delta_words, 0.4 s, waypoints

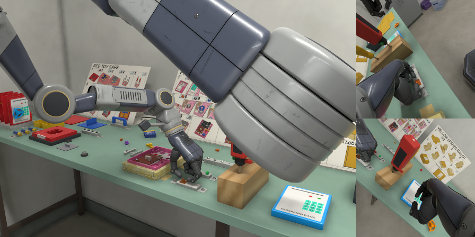R 219 298 629, 0 100 0, 42 0 91, 4, tips 18 33 106, 18 61 108, 6 44 74, -10 40 66, -21 39 59. L 14 413 828, -8 99 6, -82 -10 57, 7, tips 17 -32 106, 18 -64 108, 6 -43 75, -10 -40 67, -21 -39 60. Base. Camera 428, 0 27 96, 100 1 0

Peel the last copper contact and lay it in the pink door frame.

R right 0 open 1t500499500i500500500m500500500r500501500l500500500 L down 3 tipaway 0 close 1t501500500i499500501m500500500r500500500l500500500 B500500500
